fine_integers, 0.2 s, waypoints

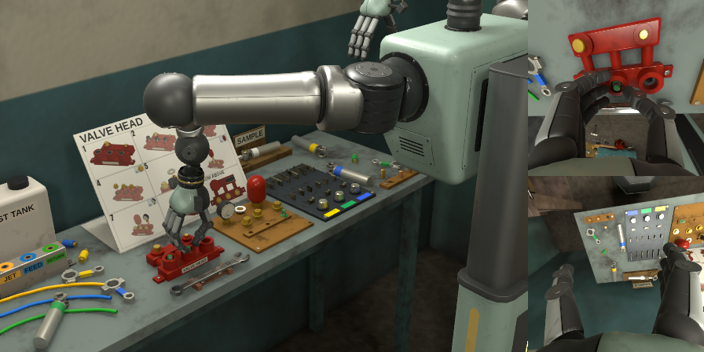R 476 -240 396, 0 0 -100, 0 100 0, 126, tips 0 -75 145, 23 74 147, 0 74 147, -23 74 147. L 473 392 57, 2 12 -99, -18 -98 -12, 21, tips 0 19 144, 23 -16 146, 0 -19 147, -23 -16 146. Base. Camera -693 1105 873, 70 -57 -43, -64 -77 -3
47553,-24040,39629,-3,-31400,31,12610,0,-7533,14508,2303,7365,14673,0,7365,14673,-2303,7365,14673,47348,39250,5686,-30095,2720,-210,2059,0,1914,14428,2303,-1616,14613,0,-1915,14656,-2303,-1643,14626,0,0,0

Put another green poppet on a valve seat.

47553,-24051,39616,-3,-31407,18,12610,0,-7528,14510,2303,7360,14675,0,7360,14675,-2303,7360,14675,47367,39229,5792,-30061,2858,-195,2360,0,2197,14522,2303,-1654,14621,0,-1844,14652,-2303,-1808,14621,-45,-85,-4
